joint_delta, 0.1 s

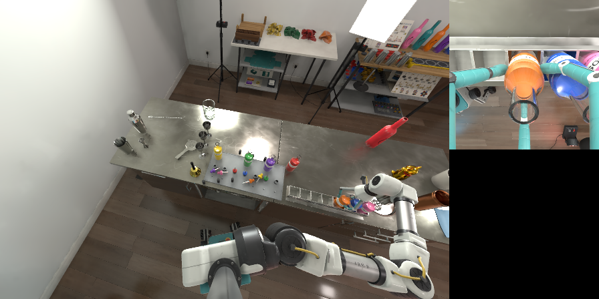R joints 104 120 -110 80 -96 82 -74, 151 -748 119, -1 1 -100, -82 -57 0, 50, tips 0 -33 199, 29 15 199, -24 15 199. Torso joints 534. Base. Camera 36 -28 1142, 49 -8 -87, -17 -98 -1

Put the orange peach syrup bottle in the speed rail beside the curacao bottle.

R499501503502500501500485t501509498i489490497m506496498
